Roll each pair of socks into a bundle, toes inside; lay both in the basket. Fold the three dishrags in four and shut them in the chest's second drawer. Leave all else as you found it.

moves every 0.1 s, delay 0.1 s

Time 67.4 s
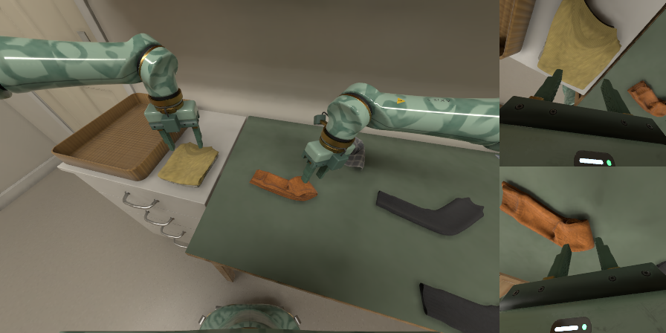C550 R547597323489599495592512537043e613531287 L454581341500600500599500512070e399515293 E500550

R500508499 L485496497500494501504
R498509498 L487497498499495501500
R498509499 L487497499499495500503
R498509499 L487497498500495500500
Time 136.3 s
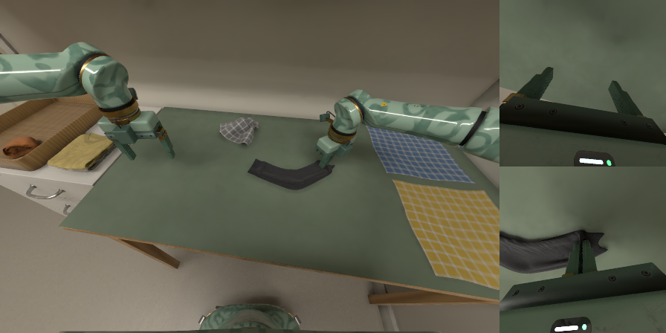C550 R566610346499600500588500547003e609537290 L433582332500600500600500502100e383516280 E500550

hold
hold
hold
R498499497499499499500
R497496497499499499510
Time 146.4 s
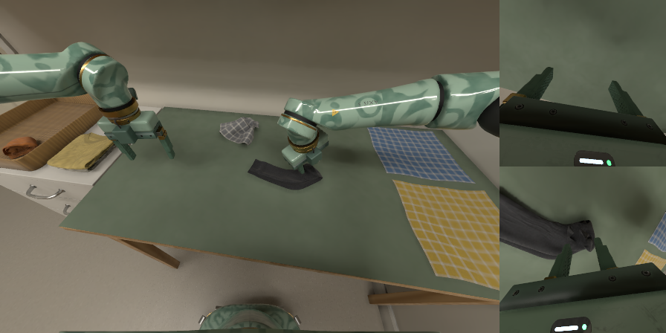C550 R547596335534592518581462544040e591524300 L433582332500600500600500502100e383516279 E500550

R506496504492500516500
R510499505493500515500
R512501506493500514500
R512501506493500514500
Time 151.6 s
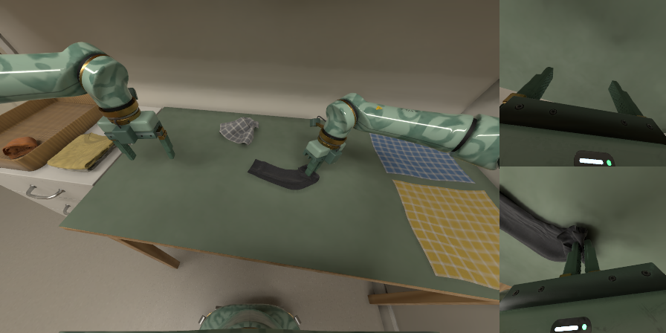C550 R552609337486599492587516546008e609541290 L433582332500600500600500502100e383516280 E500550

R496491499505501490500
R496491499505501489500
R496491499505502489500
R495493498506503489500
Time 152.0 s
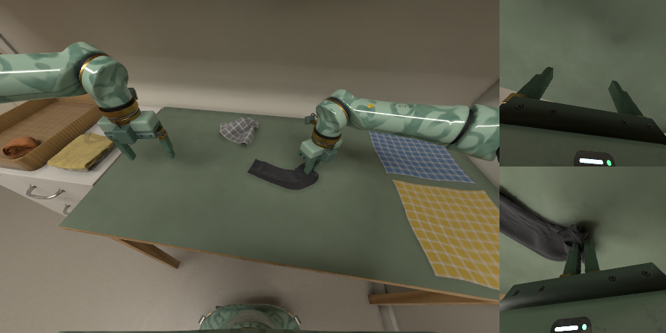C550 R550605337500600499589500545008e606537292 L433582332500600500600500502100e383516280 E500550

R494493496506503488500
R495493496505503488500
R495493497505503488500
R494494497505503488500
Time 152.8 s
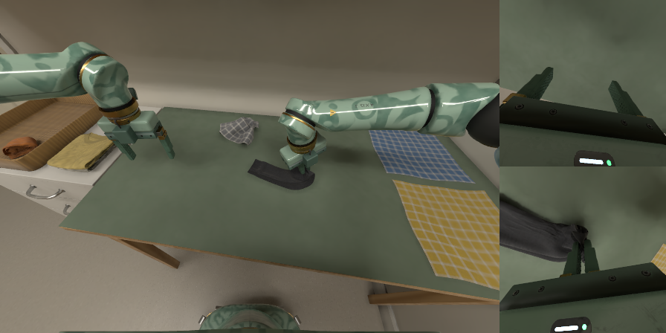C550 R545601334534593512587464534008e591528300 L433582332500600500600500502100e383516280 E500550

R491498496504505489500
R491498497504504489500
R492500497503504490500
R493502498502504492500
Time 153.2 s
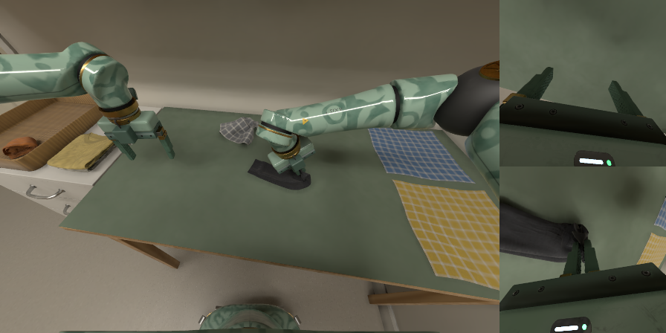C550 R541600333549586515582449526008e579526304 L433582332500600500600500502100e383516279 E500550

R493503498502504492500
R494503498502504492500
R493502498502504492500
R493502498502504492500
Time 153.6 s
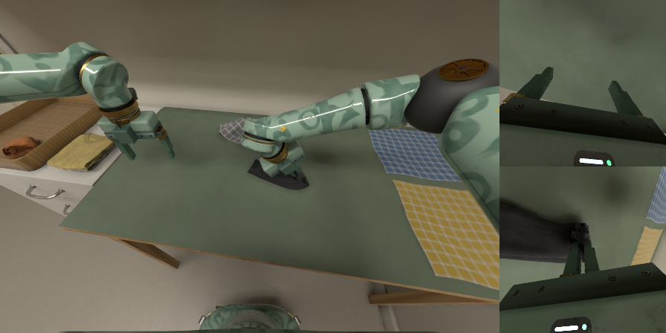C550 R538602333559580514577439519008e569526306 L433582332500600500600500502100e384516279 E500550

R493504498502504493500
R495506498502504495500
R496506499501503496500
R496506499501503496500
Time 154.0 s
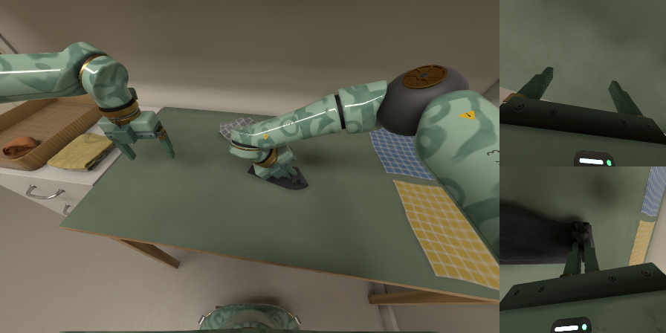C550 R536604332567574512572432514008e560528306 L433582332500600500600500502100e384516279 E500550

R497504499501502497500
hold
hold
hold
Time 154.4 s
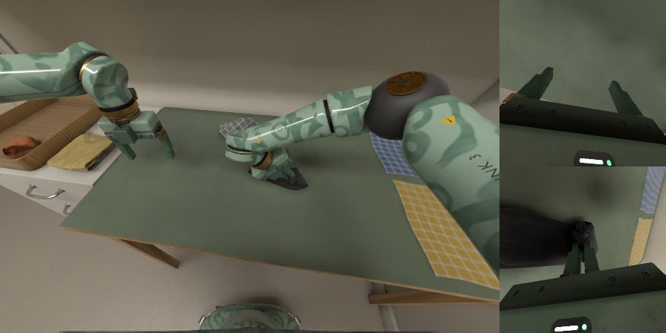C550 R535605332569571511570430512008e556529306 L433582332500600500600500502100e383516279 E500550

hold
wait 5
R499501500
R498502500500500499500
R499501500
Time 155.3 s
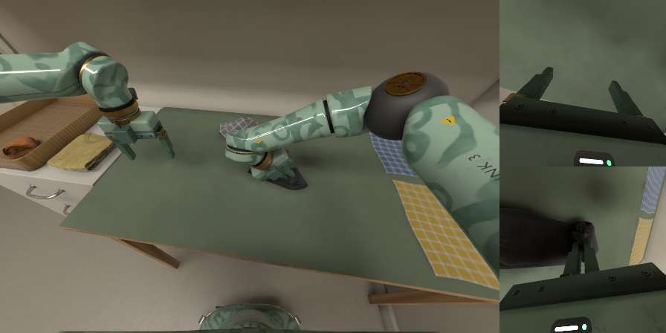C550 R535606332569571511570430512008e556529306 L433582332500600500600500502100e383516279 E500550

R501498500500500499503
R502497500
R502497500501500500505
R502497500
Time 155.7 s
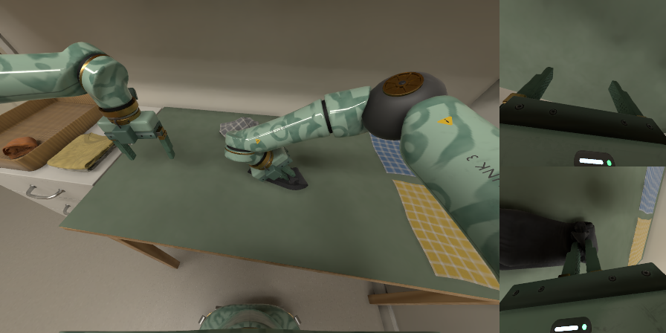C550 R535605332570570511569429512017e555529306 L433582332500600500600500502100e383516279 E500550

R503497500500500500504
hold
R502498499500500500504
R502498499
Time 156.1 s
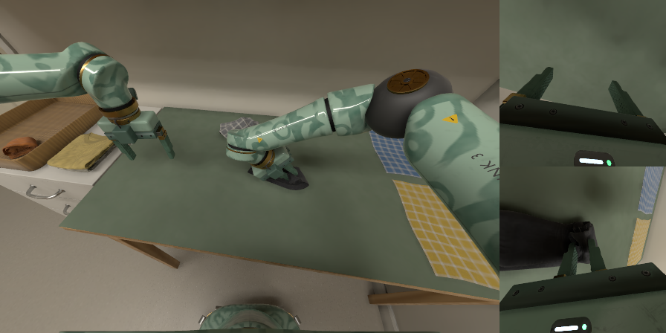C550 R536604333570571511570429512025e556529306 L433582332500600500600500502100e383516279 E500550

R501497500
R498495499
R494493498
R491493498
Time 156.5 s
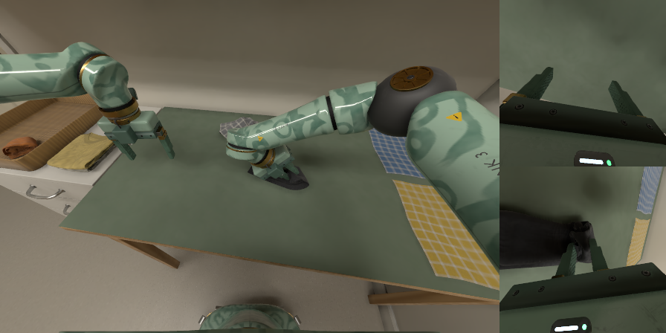C550 R535603332570571511570429511024e556528306 L433582332500600500600500502100e383516279 E500550

R491493498500500500504
R491493498
R492492498500500501503
R497493499499500507500
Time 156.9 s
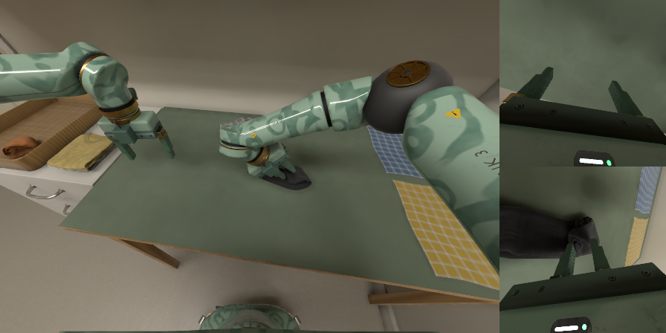C550 R532600332570571511570429512031e553526306 L433582332500600500600500502100e383516279 E500550

R503493500497499514503
R507493501496499518500
R507493501496499519503
R505493501497499519500
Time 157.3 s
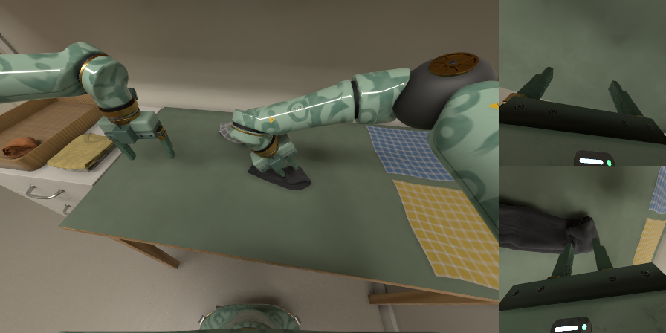C550 R533597332554584509582445515037e564524306 L433582332500600500600500502100e383516279 E500550

R505492500497499518503
R506492500497499518500
R506493500496499518500
R507495501497498517500
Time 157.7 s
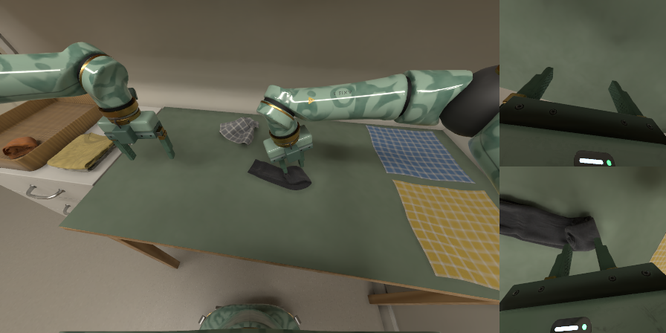C550 R535594332530595506593469518040e581526303 L433582332500600500600500502100e383516279 E500550

R509498502497497515503
R510501501496496514500e529516488
R510501501496496514500
R510501501497497514500
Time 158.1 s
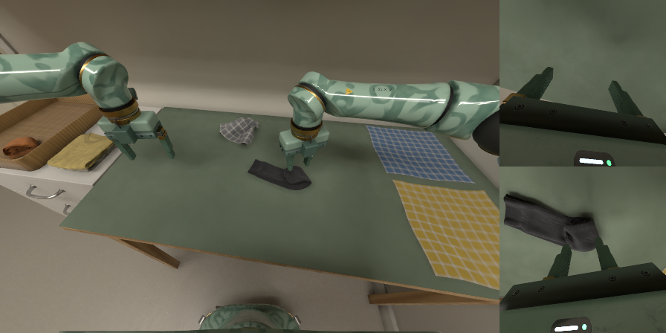C550 R539594333509600501597491524043e595531298 L433582332500600500600500502100e383516279 E500550

R509500501497497513500
R505500501498498508500
R502499500
hold
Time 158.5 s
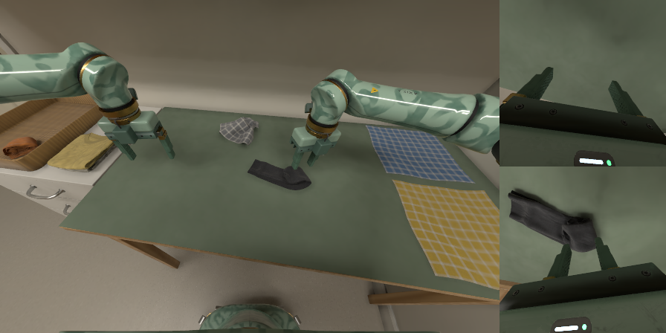C550 R541594334494600498596507527043e604536294 L432582332500600500600500502100e383516280 E500550

R500499499500500500500
R501501500
R503506500499498503500
R506511500498497506500
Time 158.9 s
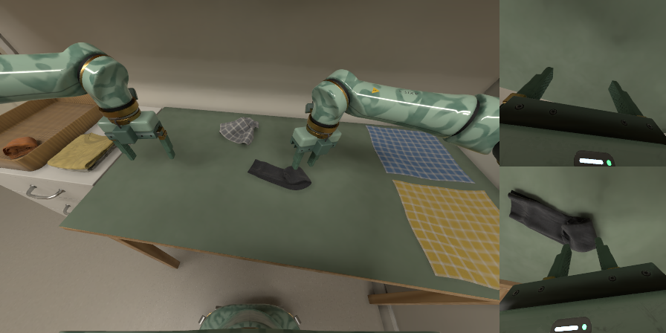C550 R542595334493600498596507528043e604536293 L433582332500600500600500502100e383516280 E500550

R507513500498496507500
R507513500499496507500
R504512499
R501511499
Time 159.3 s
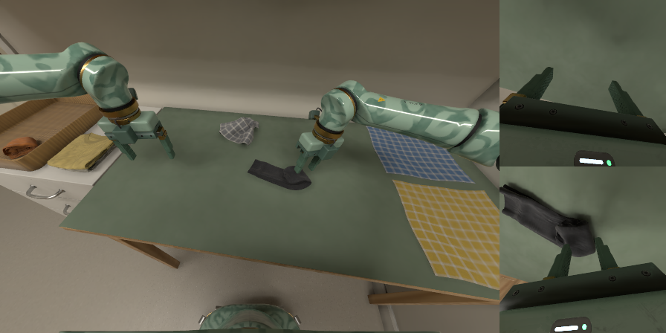C550 R545600334484599495593517533043e608540290 L433582332500600500600500502100e383516279 E500550

R498511499
R498510500
R499510499
R499510499
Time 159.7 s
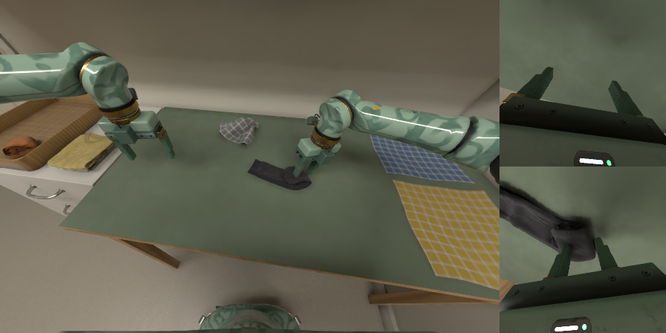C550 R544605334484599495593517533043e608543290 L433583332500600500600500502100e383516279 E500550

R499506499
hold
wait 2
R500500499
R500501499
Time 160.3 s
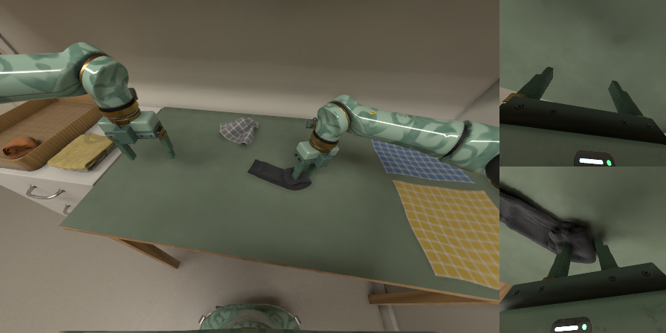C550 R544607333484599495593517533043e608544290 L433582332500600500600500502100e383516280 E500550

R499502499
R499502500
R499502500
R500502499
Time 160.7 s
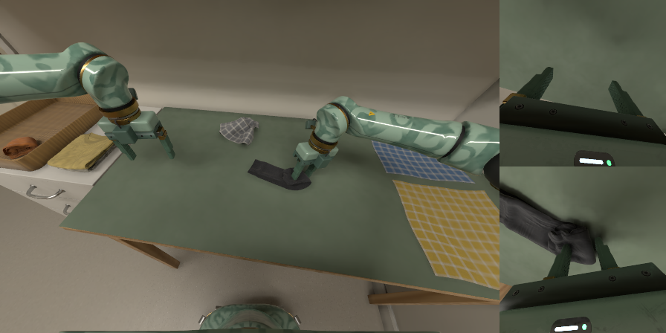C550 R544608333484599495593517533043e607545290 L433583332500600500600500502100e383516280 E500550

R500502499
R500502499
R499502499500500500491
R498501499
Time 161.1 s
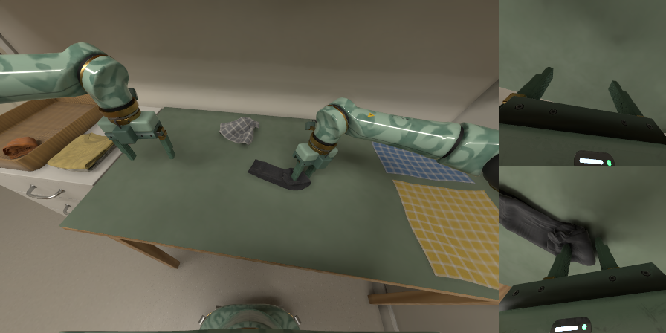C550 R544609333484599495593517533042e607545290 L433582332500600500600500502100e383516280 E500550

R498501499500500500491
R498501499
R498501499500500500490
R497501499
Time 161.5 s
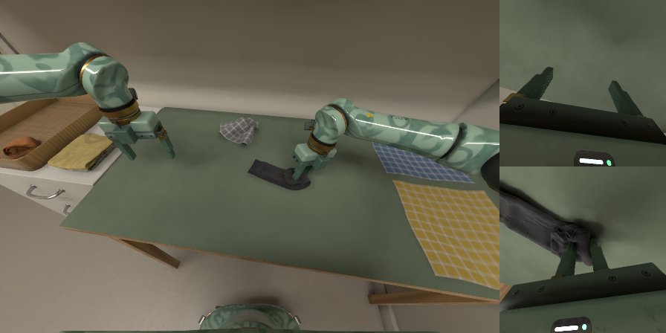C550 R542609333483598495593518533017e607545291 L433583332500600500600500502100e383516280 E500550

R498502499500500499492
R498502499
R498502499500500500495
R498502498500500500495
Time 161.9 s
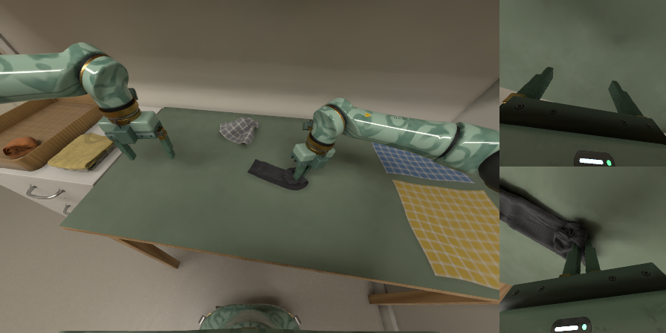C550 R541609333483598494593517533007e606545291 L433583332500600500600500502100e383516280 E500550

R498502499
R499501499
hold
R500502499
hold
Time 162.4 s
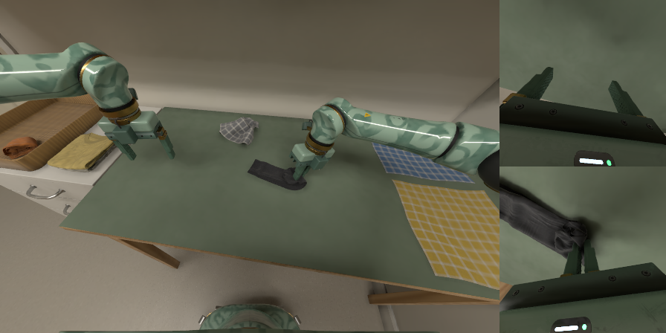C550 R541608332483598495593517533007e606545291 L433582332500600500600500502100e383516280 E500550

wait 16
R499498500501502495500
R499494500503504490500
R499491500503505488500
R499490500503506488500
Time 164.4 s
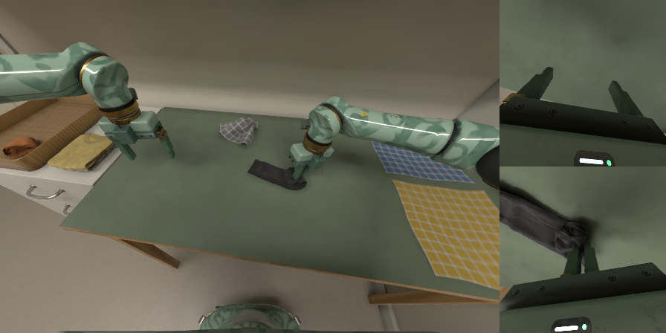C550 R541607332490599497595511530007e604543293 L433582332500600500600500502100e383516280 E500550

R497491501503507489500
R495492500503507489500
R494493500502508488500
R493493500502508488500
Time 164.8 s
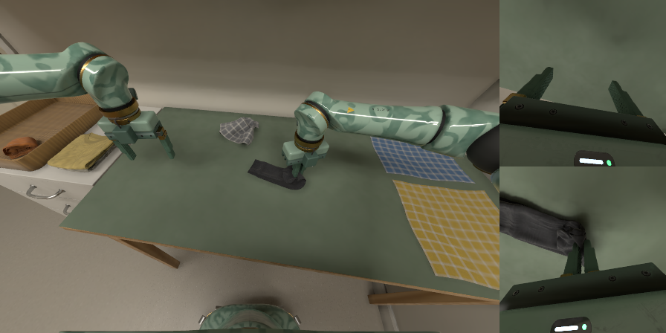C550 R539604333506600501597494522007e598538297 L433582332500600500600500502100e383516280 E500550

R493493499502508488500
R493493499502508489500
R493494500501508489500
R491496501500509489500
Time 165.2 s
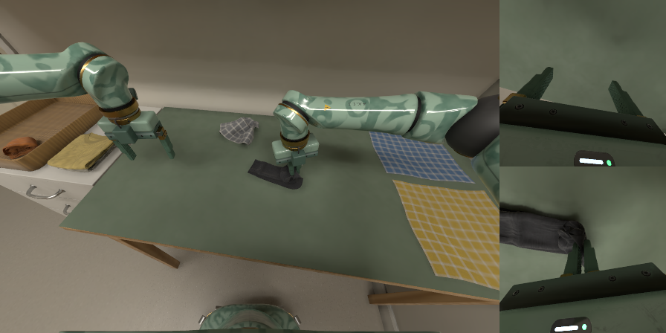C550 R537601333522597502597478510007e588534302 L433582332500600500600500502100e383516280 E500550

R490496502500509488500
R490496501500510488500
R490496501500510489500
R490497501500509489500
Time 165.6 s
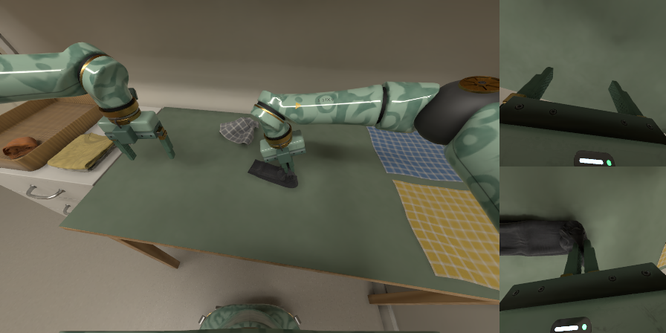C550 R533599334538592498592462497007e575531305 L433582332500600500600500502100e384516280 E500550

R491499502500509490500
R491501503499509491500
R491503503498509492500
R490504503498508492500
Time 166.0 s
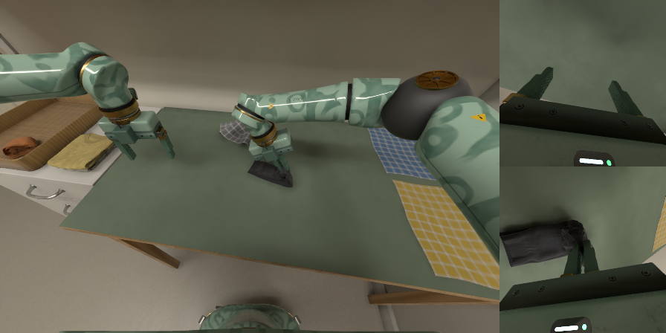C550 R529599335550586491585449485007e561530306 L433582332500600500600500502100e384516280 E500550

R490504503499508492500
R491503504499508493500
R492505504498508494500
R492507504498507495500
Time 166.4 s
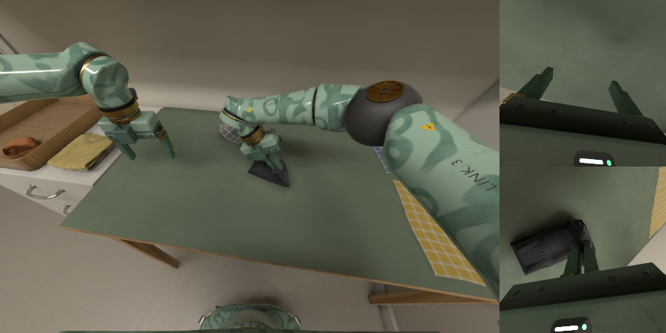C550 R525601336558580482576439477007e547533305 L433582332500600500600500502100e384516280 E500550

R492510504499506495500
R492508503499505496500
R495505502500503497500
R498501501
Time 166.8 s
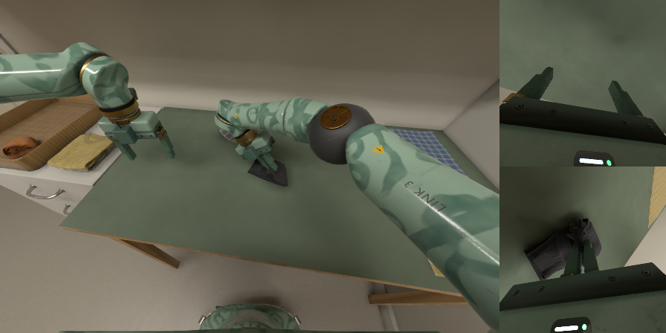C550 R521604338561575474569434472007e534540302 L433583332500600500600500502100e384516280 E500550

hold
hold
R500501500501500501500
R499502501501500502500
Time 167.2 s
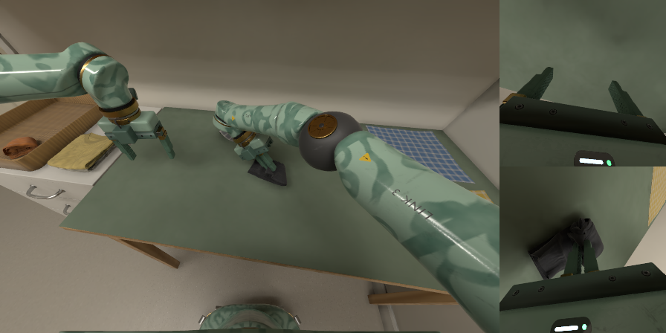C550 R521604338562574474568433471007e532541301 L433582332500600500600500502100e383516280 E500550

R500501500
R501499499500500501504
R502498499
R503498499500500500505
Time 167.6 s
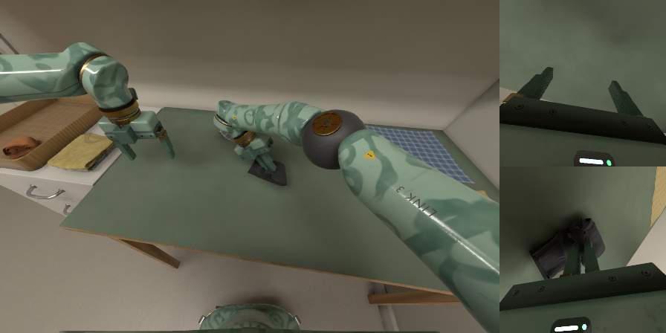C550 R521605338560575474570434471011e534540301 L433583332500600500600500502100e384516280 E500550

R503498499
R503497499500500500505
R502497498
R502498498500500500505
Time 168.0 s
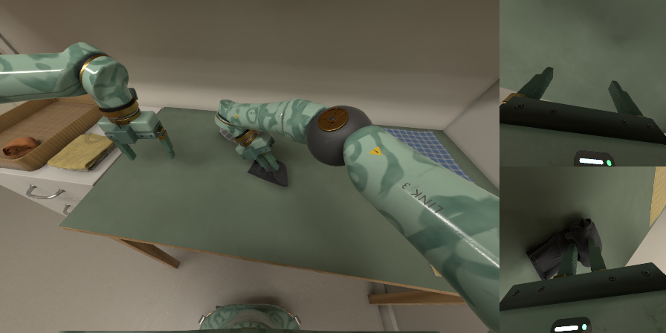C550 R522604338560575474570434471021e535539302 L433583332500600500600500502100e383516280 E500550

R502498498
R502497499
R499495500501500501500
R496493502501500502503
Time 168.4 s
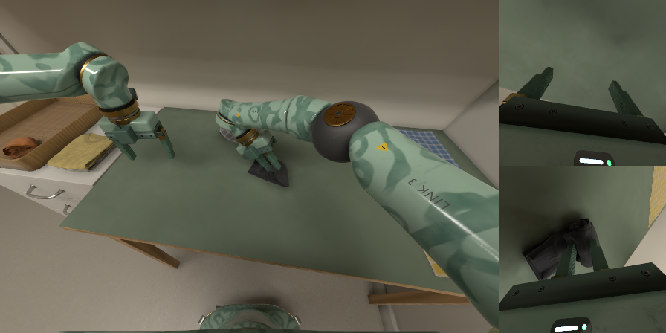C550 R523603338560575474570434471026e537538303 L433583332500600500600500502100e383516280 E500550

R494492502501500503500
R493492502501500503500
R494491502502500503500
R494492502502500504505
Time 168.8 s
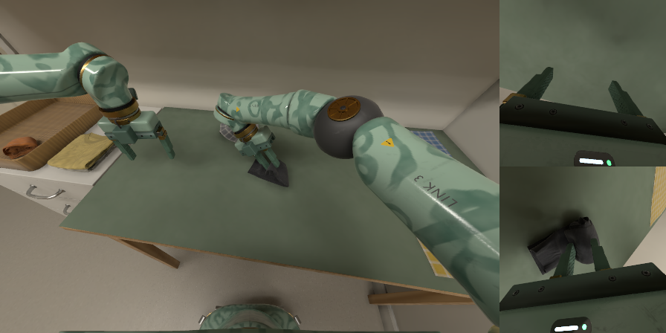C550 R520600339558578476572437470029e537536303 L433583332500600500600500502100e383516280 E500550

R498493501502498507500
R502493499503496511504
R505493498504495513500
R504493497505495513503
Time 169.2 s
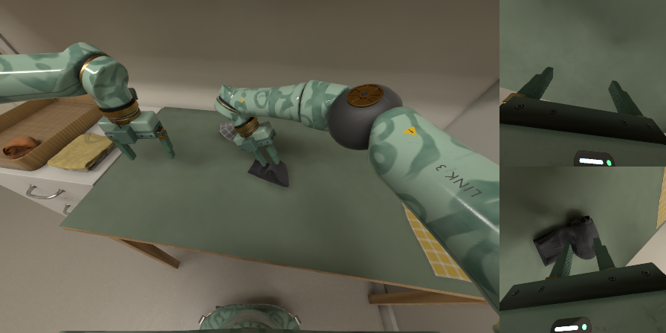C550 R519597339550584480579446470038e545532305 L433583332500600500600500502100e384516279 E500550

R503493497504495513500
R504492498504495514504
R504493498504495514500
R504494498504495513500
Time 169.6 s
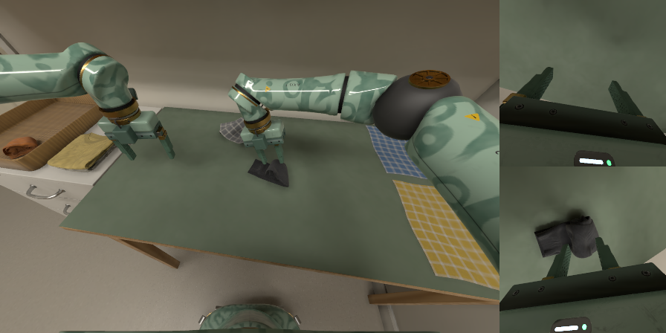C550 R521595339534593489590464474045e562529306 L433583332500600500600500502100e384516279 E500550

R506496497503495513500e536510496
R508498496503496514500
R510499496503496514500
R510499496503496514500
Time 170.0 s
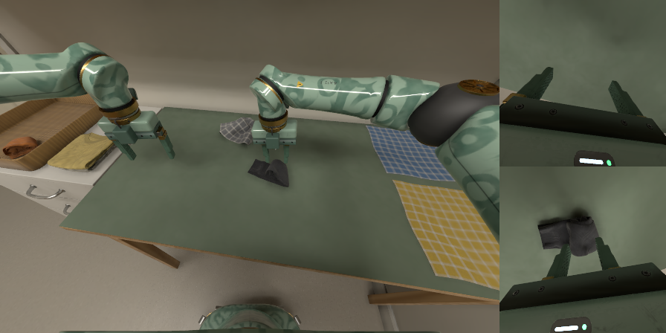C550 R523593338516599497596484479045e578533305 L433583332500600500600500502100e384516279 E500550

R509499496502496514500
R509499496502497513500
R506499497501498508500
hold
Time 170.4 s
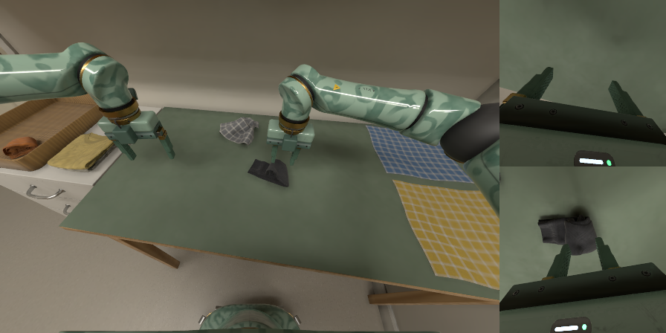C550 R527593336496600501599504484045e592538300 L433583332500600500600500502100e383516279 E500550

R499500499500500501500
hold
hold
R501499499
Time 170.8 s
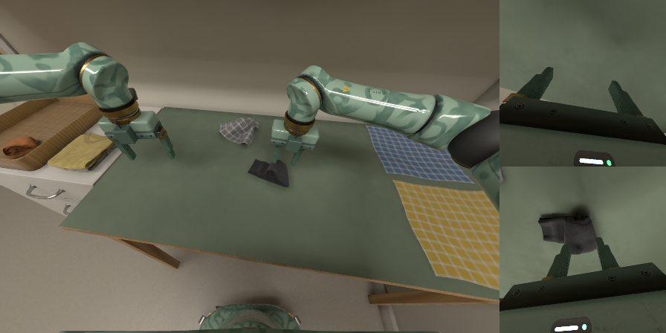C550 R527593336493600501599508485045e594539299 L433583332500600500600500502100e384516279 E500550

R503500497 B502501501
R506500494 B504502503
R509500491500501500500 B507504506
R512499489500502500500 B510505508
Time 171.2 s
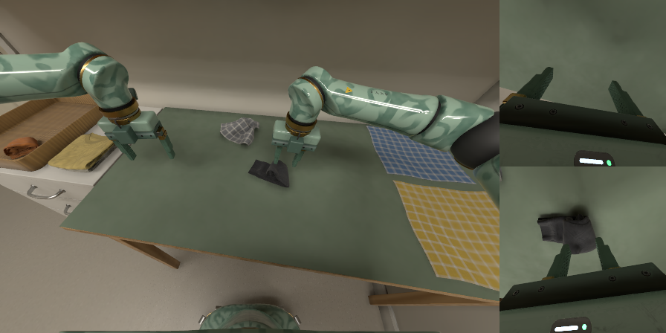C550 R529593335493600501599508485045e595539298 L433582332500600500600500502100e383516280 E500550

R514499487500502499500 B512506509
R515500486500502499500 B512506510
R515500485499502500500 B512506510
R513499486 B511506509
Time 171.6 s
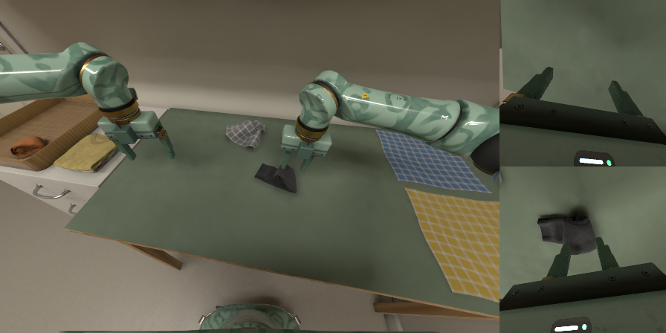C550 R534593329493600502598507482045e602539295 L433583332500600500600500502100e383516279 E500550

R511499488500501500500 B510505508
R508500491500501500500 B508504506
R505500495500501500500 B505502504
R503499498
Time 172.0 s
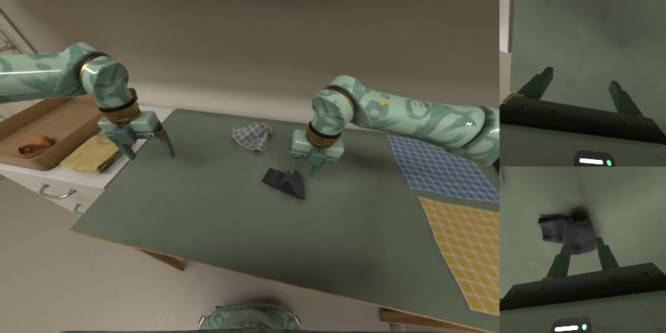C550 R539593325493600502598507480045e607540291 L433583332500600500600500502100e384516279 E500550

R501499498
hold
hold
hold
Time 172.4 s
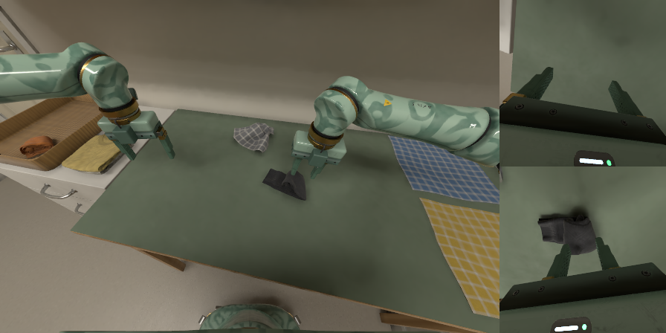C550 R539593324493600502598507479045e608540291 L433582332500600500600500502100e383516280 E500550

R502504497501499503503
R504509495501498506500
R506512494501498507500
R505512495501498506500
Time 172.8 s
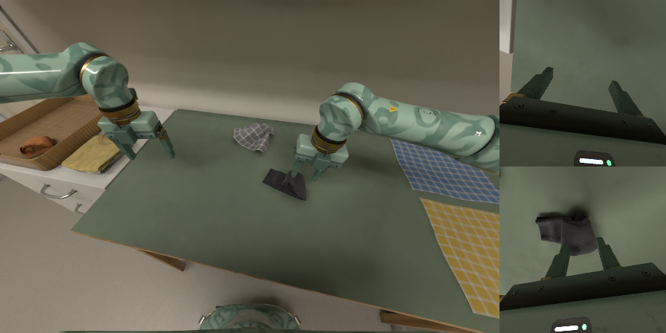C550 R540596323488599502597513481048e610542289 L433582332500600500600500502100e383516280 E500550

R502510497501499504500
R500510498
R499510499
R499511500
